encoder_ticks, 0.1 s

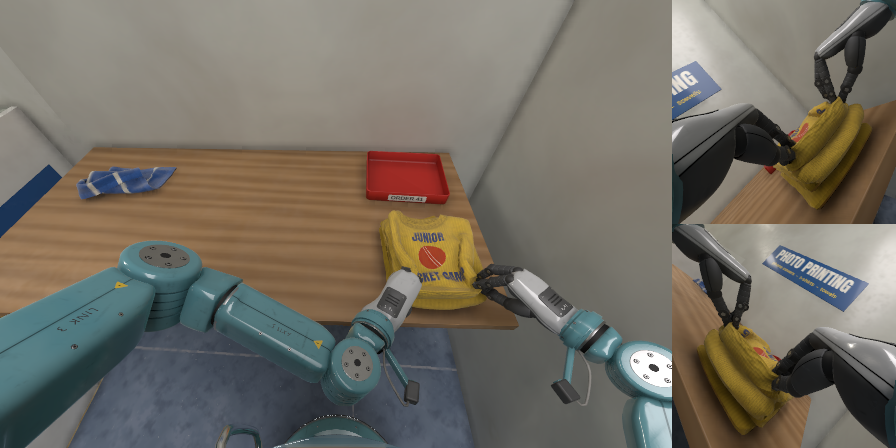R joints -21 14 26 121 87 -51 -65, 384 -286 100, 54 34 -77, 66 40 64, 0, tips 13 38 125, 22 50 126, 7 53 127. L joints 63 4 -114 107 -28 -79 100, 382 -140 98, 54 -34 -77, -65 41 -64, 0, tips 15 -45 124, 23 -57 127, 4 -41 120. Torso joints 329. Base. Head 0 50. Camera 137 0 580, 64 0 -77, 0 -100 0
1812,2208,2348,3427,3041,1462,1313,0,13,38,125,22,50,126,7,53,127,2770,2098,755,3268,1727,1145,3180,0,15,-45,124,23,-57,127,4,-41,120,329,0,0,2048,2048,2617

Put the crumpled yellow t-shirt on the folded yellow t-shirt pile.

1811,2208,2349,3429,3041,1462,1315,0,19,66,112,19,33,118,5,43,121,2771,2100,756,3273,1728,1143,3178,0,18,-70,112,20,-34,117,4,-45,122,329,0,0,2048,2048,2617
